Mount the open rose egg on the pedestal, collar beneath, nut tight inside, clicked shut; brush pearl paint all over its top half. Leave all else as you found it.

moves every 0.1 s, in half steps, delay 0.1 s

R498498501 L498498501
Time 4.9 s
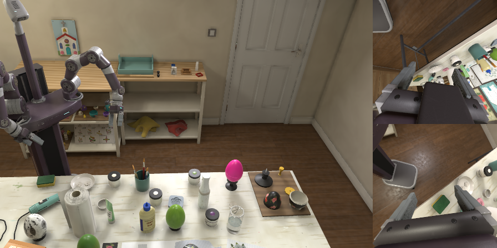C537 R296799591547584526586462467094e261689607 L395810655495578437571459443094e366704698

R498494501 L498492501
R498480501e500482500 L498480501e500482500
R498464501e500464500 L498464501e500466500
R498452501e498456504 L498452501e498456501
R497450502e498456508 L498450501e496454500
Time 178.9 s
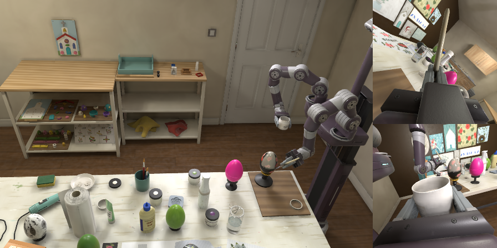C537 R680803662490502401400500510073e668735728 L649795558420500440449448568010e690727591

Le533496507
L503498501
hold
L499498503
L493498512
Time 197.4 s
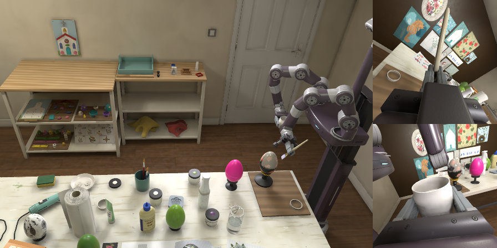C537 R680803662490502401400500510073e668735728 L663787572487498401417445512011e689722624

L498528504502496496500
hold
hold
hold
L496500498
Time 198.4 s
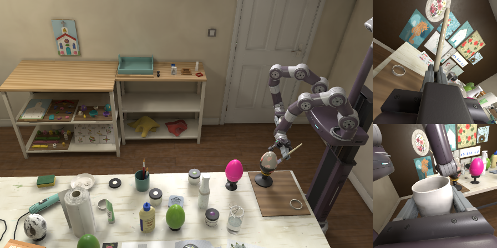C537 R680803662490502401400500510073e668735728 L659795574492499400415448508011e685730625

L488472500500502488500
L481460500498500482500
L474454500498500471500
L467452500497500462500
L462456500495500456500
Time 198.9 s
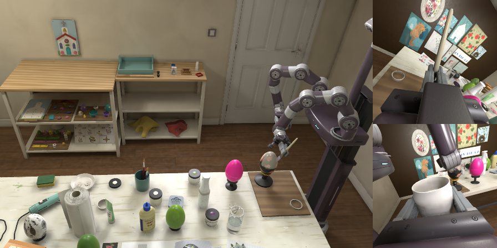C537 R680803662490502400400500510073e668735728 L654787574491500400407463509011e685723624

L459464503495500451500
L454470503495502448500
L454476503495502448500
L456484502495502448500
L456490502495502448500
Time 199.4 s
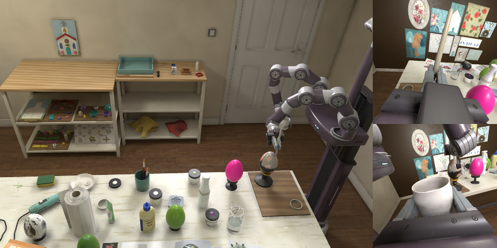C537 R680803662490502401400500510073e668735728 L641778575491500400401510509011e682719623

L461494501495500448500
L468496502497500454500
L478490500498502463500
L485480498499502472500
L473470498500498486500
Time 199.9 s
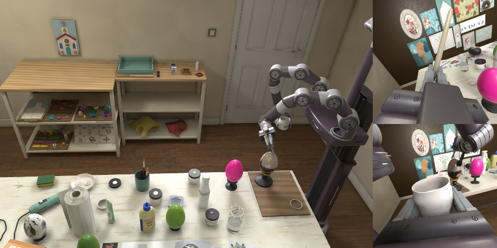C537 R680803662490502401400500510073e668735728 L631776576491500400415553508011e677721623

L453470497501494497500
L429510493499492503500
L416556487499492506500
L434588485499492506500
L465596487500494507500
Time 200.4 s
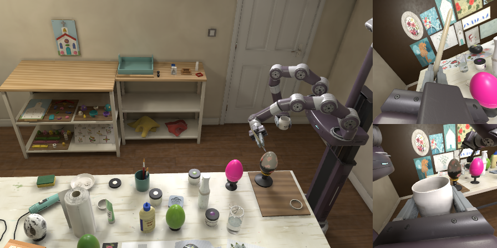C537 R680803662490502401401500510073e668735728 L615777575498501400418557502011e670735621

L498578489498496508500
L516554495500498507500
L515526498500500504500
hold
L503502498
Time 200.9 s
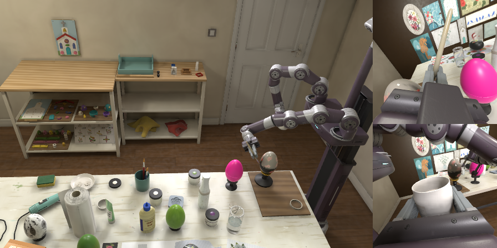C537 R680803662490502401400500510073e668735728 L612795573503500400415552498011e668759620

hold
hold
L509496499
L517496501500498500500
L524496501
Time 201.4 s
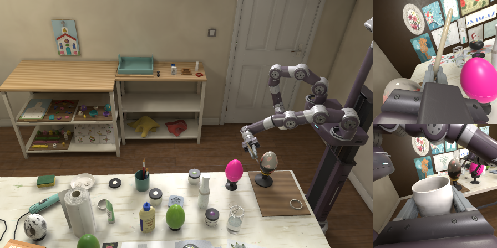C537 R680803662490502400400500510073e668735728 L612795573503500400415552498011e668758620

L526496500
L519492500499500503500
L514486500499498506500
L516472499500498512500
L523458499501498521500
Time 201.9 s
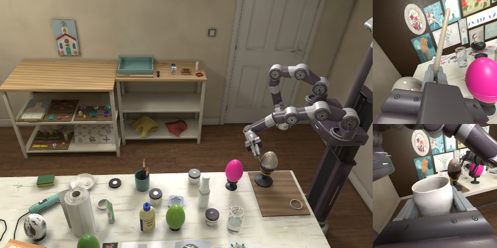C537 R680803662490502400400500510073e668735728 L617794574503500400414550497011e669752621

L533452500499498532500
L540452500497498540500
L546456501497498544500e526448500
L549462502498498549500
L552470503499498550500
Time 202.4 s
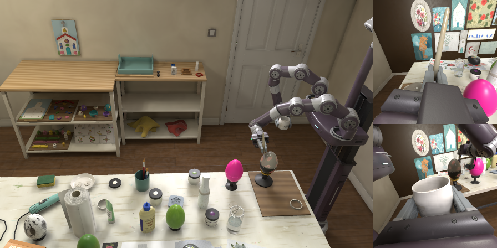C537 R680803662490502400400500510073e668735728 L625782574503500400402520497011e673735621

L552478503498498553500
L552486503497498554500
L549490502498498553500
L546496501499498550500
L540500500499498546500
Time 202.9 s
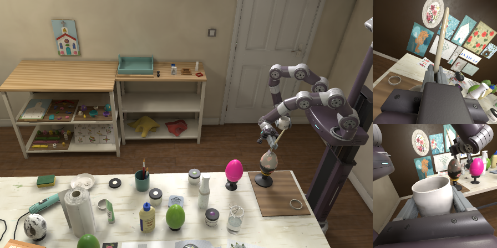C537 R680803662490502400400500510073e668735728 L639777575503500400405469497011e681725622

L534504502498498542500
L530506502499498536500
L526506500498498527500
L521502499498498520500
L513484499500500514500
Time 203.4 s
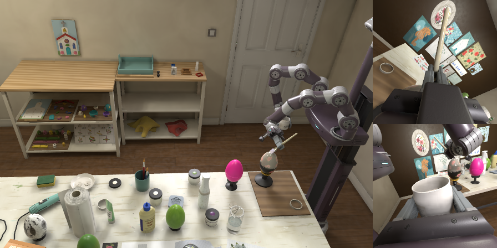C537 R680803662490502400400500510073e668735728 L647778576504500400423437497011e685723622

L509470499501500509500
L506476498500500504500
hold
hold
hold
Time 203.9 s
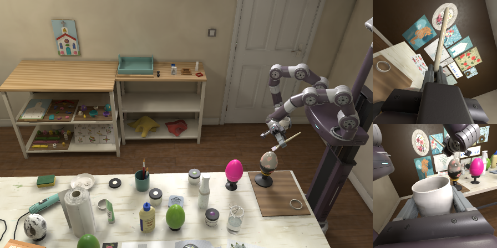C537 R680803662490502400400500510073e668735728 L649774576504500400428431497011e687719622

hold
L501498487499506506500
L500498474496514512500
L496500453494528520500
L490506433496542527500
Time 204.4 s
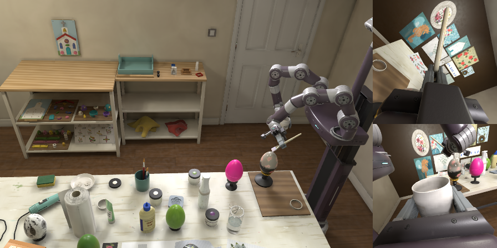C537 R680803662490502400400500510073e668735728 L648774573499499400431428502011e688719620

L488520418507560533500
L488534410523572535500
L495546422544572531500
L505552437559566526500
L517548456573556525500
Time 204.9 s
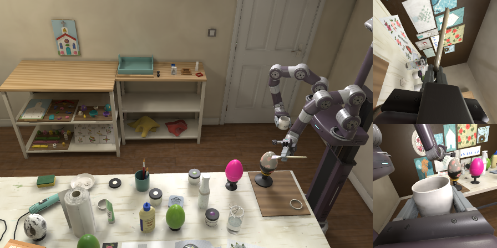C537 R680803662490502400400500510073e668735728 L645781552447505416463409518011e700713603

L527544471583546523500
L541536483591536523500
L554528496594528525500
L566518507597518529500
L577510517598510530500
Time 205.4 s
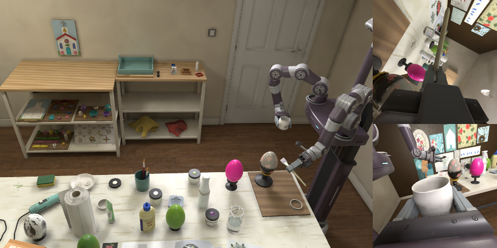C537 R680803662490502400400500510073e668735728 L653792546415537463483413453011e718705581

L583502526594502532500
L582496528590496533500
L571492526576494530500
L556490521561494525500
L541492516545496519500
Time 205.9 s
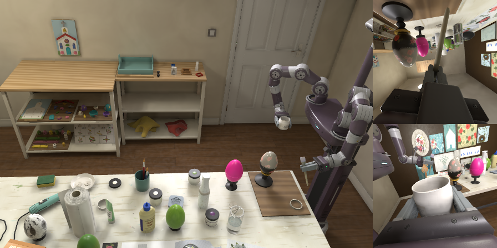C537 R680803661490502400400500510073e668735728 L673793552404528493500476403011e732708563

L525494510526498512500
L512496504513498506500
L506498501
hold
Le497504462
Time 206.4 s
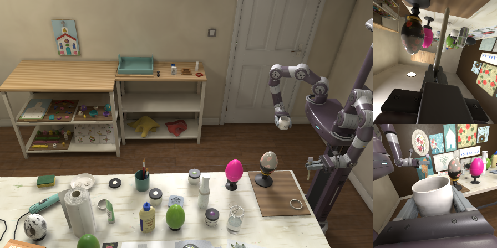C537 R680803661490502401400500510073e668735728 L680792554402520496504500400011e737711558

Le496504460
hold
hold
hold
hold
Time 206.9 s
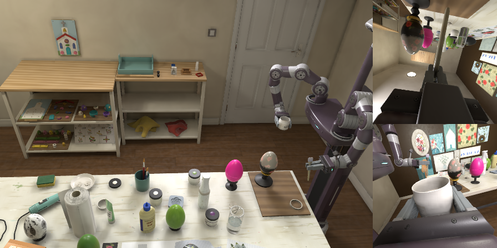C537 R680803661490502401400500510073e668735728 L680792554402520496504500400011e737711554

L502498503
L503500505
L502500503
L501498502
hold
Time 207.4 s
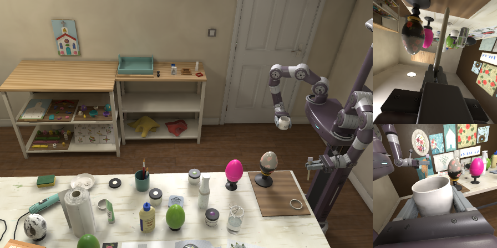C537 R680803661490502401400500510073e668735728 L680792555402520496504500400011e737711554

hold
B500500501
B499498506
B498494514
B497490524
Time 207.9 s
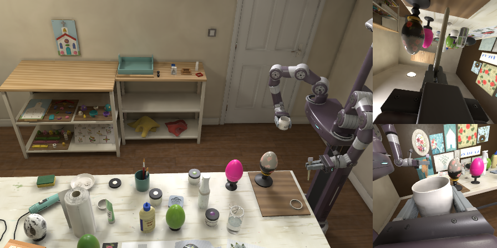C537 R680803661491502400400500509073e668735728 L680792554402520495505500400011e738711554

B496486532
B495483541
B494480548
B493477556
B492475561
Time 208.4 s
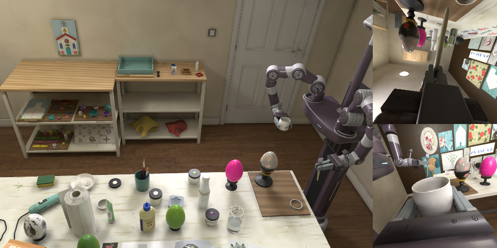C537 R681803659504502400400500496073e660735724 L696792554404520482518500402011e753711561

B492472567
B492470572
B492469576
B491468577
B491467579
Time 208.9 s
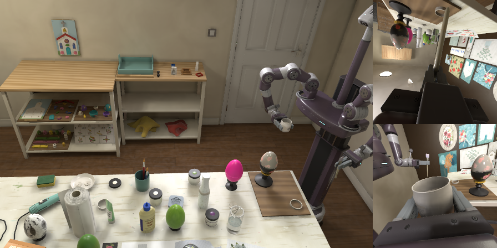C537 R684803656531502405405500469073e647735712 L726792558412520457543500410011e779711580

B491467579
B491467579
B491467578
B492469574
B492471571
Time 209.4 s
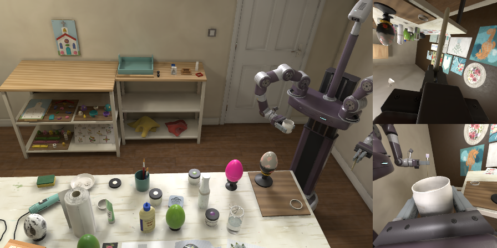C537 R689803653558502419418500442073e636735696 L758792572429520433569500427011e802711609

B492473567
B493475562
B494477555
B494480548
B494483541
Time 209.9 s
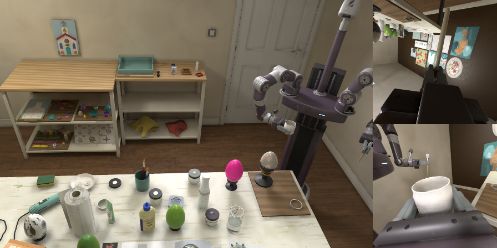C537 R693803652576502435435500424073e631735680 L780791591448520417584500446011e813711637

B496487532
B497490523
B498494514
B499498506
B501497501
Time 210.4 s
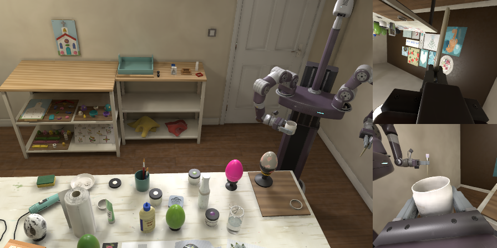C537 R694803652583502444444500417073e630735673 L788791601457520412590500456011e816711651

B502493501
B504487502
B505482503
B506477504
B508472505
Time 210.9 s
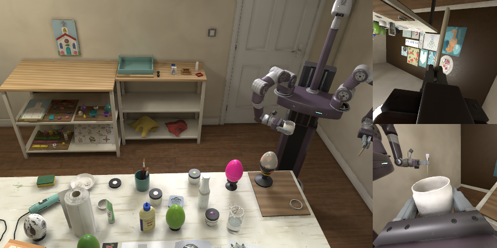C537 R690803652583502445445500417073e625735673 L784792602458520412590500457011e811711652

B510466506
B511462507
B512458507
B513455507
B514450508
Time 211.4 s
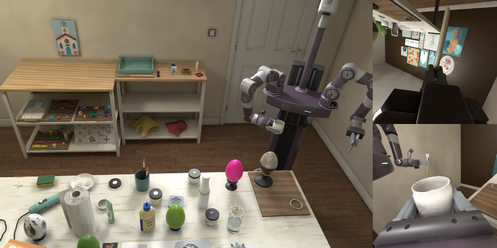C537 R672803653585502447447500415073e606735673 L767792606460520411591500459011e793711657

B515446510
B516443510
B517441510
B519438511
B519436512
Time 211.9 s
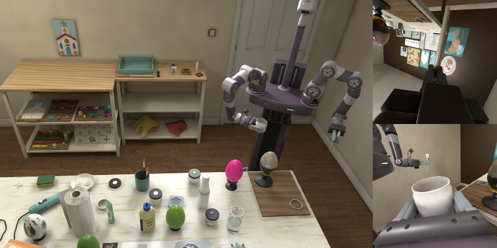C537 R642803655587502450450500413073e577735672 L739792611463520409593500463011e764711663

B519433512
B519432511
B520432511
B520431512
B521430513
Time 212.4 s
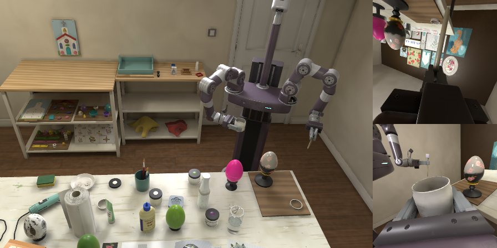C537 R607803656589502454454500411073e541735670 L705791616467520408594500467011e728711669

B521430512
B520431512
B519431512
B519434512
B519435511
